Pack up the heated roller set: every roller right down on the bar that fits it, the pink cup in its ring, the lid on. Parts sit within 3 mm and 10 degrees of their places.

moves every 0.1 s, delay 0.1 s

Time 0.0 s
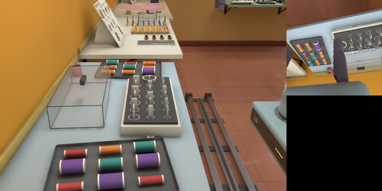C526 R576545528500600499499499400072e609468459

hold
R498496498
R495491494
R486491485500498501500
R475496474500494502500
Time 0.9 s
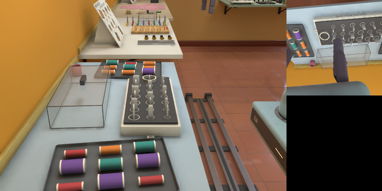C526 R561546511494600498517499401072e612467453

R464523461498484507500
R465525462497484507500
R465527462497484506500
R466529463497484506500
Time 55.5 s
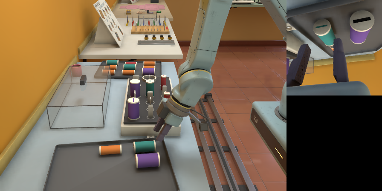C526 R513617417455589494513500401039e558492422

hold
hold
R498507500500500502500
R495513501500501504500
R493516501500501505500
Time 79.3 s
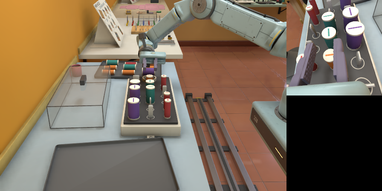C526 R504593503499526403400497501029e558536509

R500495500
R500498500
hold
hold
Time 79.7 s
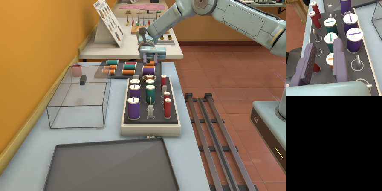C526 R504589503499526403400497501029e559533509

hold
B500495500
B500486500
B500475500
B500465500
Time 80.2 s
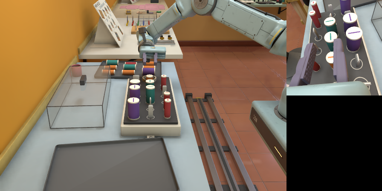C526 R504589505499526403400497500029e559534511

B500456500
B500449500
B500443500
B501439500
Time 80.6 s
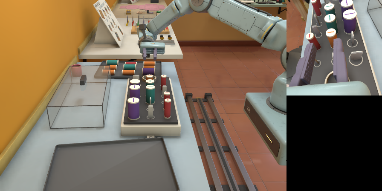C526 R504589523499526403400497501029e559534530

B501436500
B500435500
B500435500
B500438500
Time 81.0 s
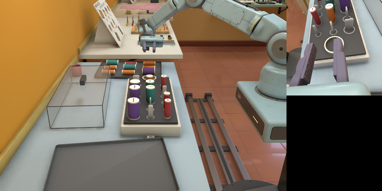C526 R504589551499526403400497500029e559534557

B500442500
B500448500
B500454500
B500463500
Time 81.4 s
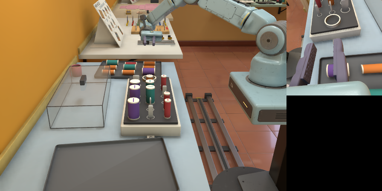C526 R504589577499526403400497500029e559534583

B500472500
B501482500
B500492500
hold
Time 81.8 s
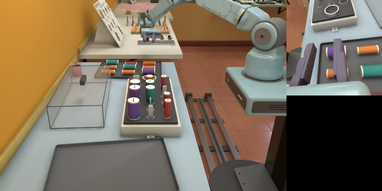C526 R504589590499525403400497500029e559534596

hold
hold
hold
hold
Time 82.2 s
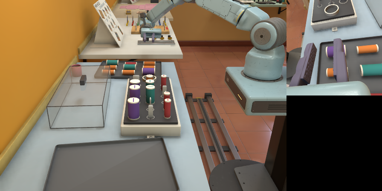C526 R504589590499525403400497500029e559534597

hold
R496493500501499500504
R490488500504497500500
R482492500511491502500
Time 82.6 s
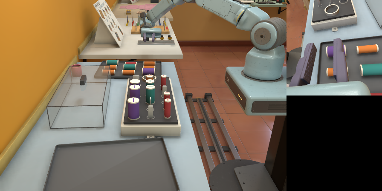C526 R503587590500527404400497499034e558533596

R476500500518484504500
R475506499523480505500
R478509498526478507500
R480511499526477510500
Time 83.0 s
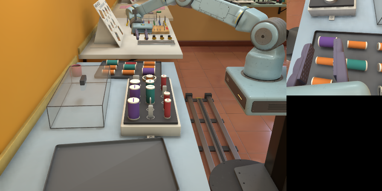C526 R495587590517549414403494477033e551539591

R481512499525476512500
R482513500524477514500
R482513500523478515500
R483512500521479516500
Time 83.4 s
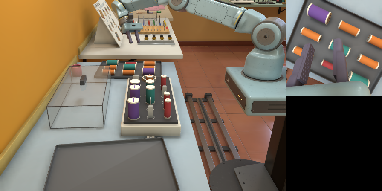C526 R486593590529580447418492443033e543539580

R484512500519481516500
R486512500517482517500
R486513500515482518500
R487513501514482519500e514473499
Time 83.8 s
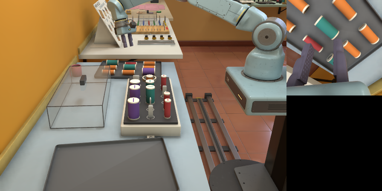C526 R479598590518596480441494419033e543527572

R487514501513482520500e515477503
R488514501511482521500e515480505
R488515500510483522500e515484507
R489516500508483522500
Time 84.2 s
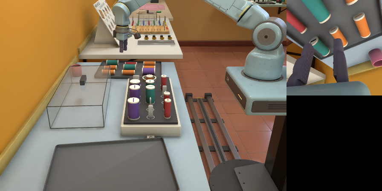C526 R474605590491600499468497405033e549518573

R488519500507483522500
R489521500505485520500
R493522500502491513500
R496519501501496507500
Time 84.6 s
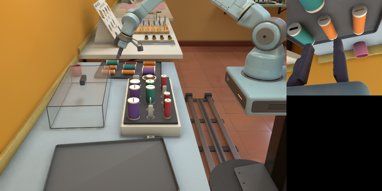C526 R468612589460592503493500400033e553517579

R498511500
R500503500
hold
hold
